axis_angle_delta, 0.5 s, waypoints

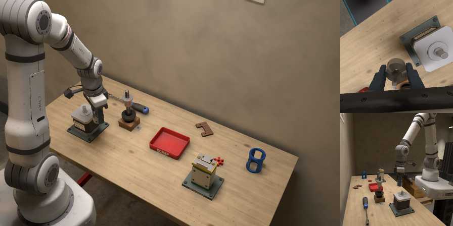R 393 159 131, 0 -1 -100, 25 97 -1, 38. Base. Camera -127 -651 1012, 55 48 -68, 67 -74 2

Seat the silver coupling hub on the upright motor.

position: 0.6 9.6 2.8; rotation: 0.03 0.00 -1.00 19.7; gripper: 0.0
base: 0.0 0.0 0.0
